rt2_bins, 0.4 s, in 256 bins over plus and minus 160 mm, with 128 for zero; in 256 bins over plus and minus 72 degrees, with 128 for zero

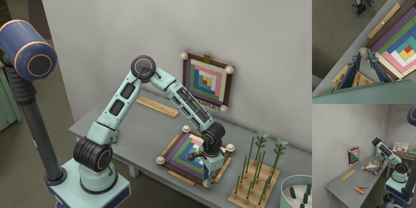R 374 -281 58, 1 1 -100, 39 92 1, 25. Base. Camera -365 -722 1205, 54 53 -65, 68 -73 -3

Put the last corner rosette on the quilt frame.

0 128 127 129 128 128 149 186 128 128 128
